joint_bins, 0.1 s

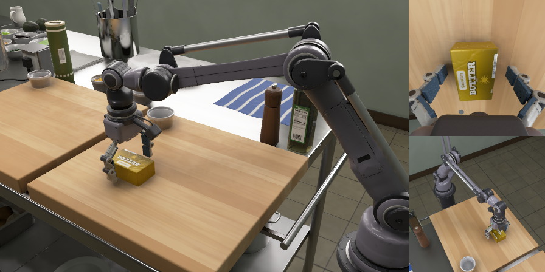R joints 32 39 105 -3 90 15, 478 -313 59, -3 -4 -100, -73 -68 5, 106. Camera 466 508 607, -17 -85 -50, -98 20 0

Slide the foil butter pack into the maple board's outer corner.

128 128 128 128 128 128 255
